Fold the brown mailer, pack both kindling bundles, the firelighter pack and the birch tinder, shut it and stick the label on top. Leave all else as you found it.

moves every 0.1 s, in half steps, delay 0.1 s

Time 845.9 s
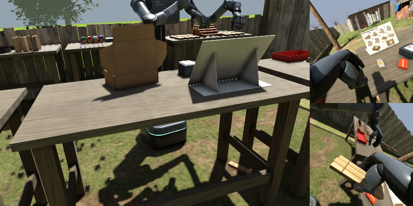C523 R581527698500600500598500478043t517515624i526575625m506575625r485574621e490513649 L649532680472593477472515595030t517476623i526430624m506430624r485430621e618525784

B471500500
B480500500
B488500500
Rt501525495i499486497m500493499r499498500
hold
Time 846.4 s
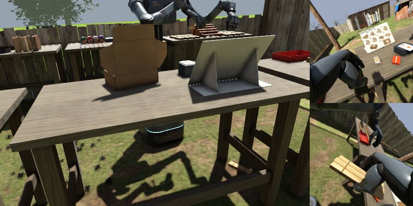C523 R576527709500600500598500478043t517515624i526575625m506575625r485574621e484513662 L644532691472593476472515595030t517476623i526430624m506430624r485430621e612525797

hold
hold
hold
R475506474501506501500
R454516439503512503500
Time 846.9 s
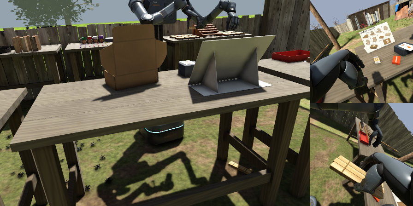C523 R576528708500600500598500478043t516515624i526575625m506575625r485575621e484513662 L645532690471593477472515595030t517476623i526430624m506430624r485430621e612525797

R436524415504516502500
R425528403504516502500
R420530397504518504500
R421530399504520504500
R424530399504520504500
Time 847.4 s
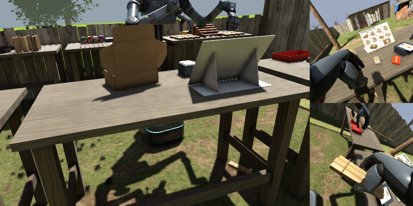C523 R557535683498600505593504463043t516515624i526575625m506575625r485575621e457517660 L644532690471593477472515595030t517476623i526430624m506430624r485430621e612525797

R424530399504518504500
R422530397504518504500e402474521
R424530399504520504500t503524495i499486497m500492498r499497499
R422530397504520504500
R422528400504520504500
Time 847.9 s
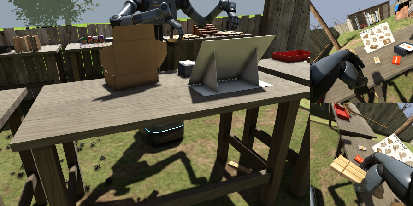C523 R535543656496599510584509447043t516515624i526574625m506575625r485575621e429512666 L645532690471593477472515595030t517476623i526430624m506430624r485430621e612525797

R420528400503520503500
R420528400503518503500
R415526401503518503500
R414524405501518501500
R408522408500516503500
